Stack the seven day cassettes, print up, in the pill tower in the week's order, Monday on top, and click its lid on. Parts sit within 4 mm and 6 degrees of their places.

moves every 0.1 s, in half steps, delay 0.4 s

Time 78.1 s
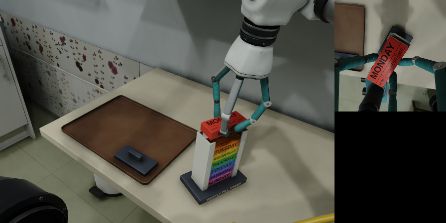C535 R537588363494599511548512413037t500468699i515515697m486515697e571538275

hold
hold
hold
R498508499
R498518499
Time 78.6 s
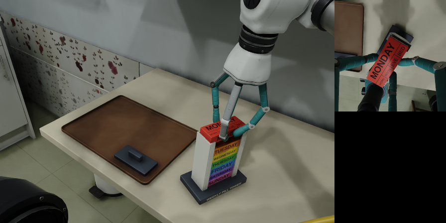C535 R536591363494599510549512414037t500468699i515515697m486515697e571539275

R498526499
R498524499t500518496i490488496m510488496
R498514499t500513497i496492498m504492498
Rt500502499i509499501m491499501
Rt500495501i517504503m483504503
R498498499t500494501i518504503m481504503
Ri515504502m485504502
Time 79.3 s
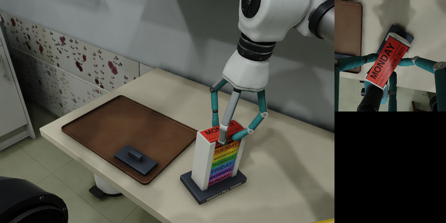C535 R537595363494599510549512414037t500468699i515515697m486515697e572541274

Ri504501500m495501500
Rm500500499
Ri498499500
R498488499m501499500
R498474499t500501500i499500500
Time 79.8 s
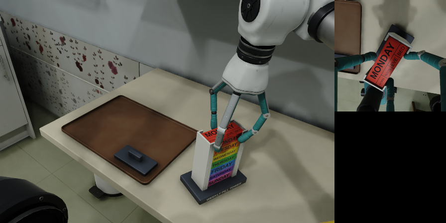C535 R537596363494599510549512414065t500461700i534519700m466520700e572541274

R493454498502500499500t500503499i497499499m503499500
R487438500507500496500t500508498i491495498m508496498
R470434503518496489500t500505500i496498500m504498500e490474488
R447446505531494478500t500502500i497498500m503498500e488470479
R420468511543490469500t500507499i491495499m509495499
R399492517552486464500t500504500i497498500m503498500
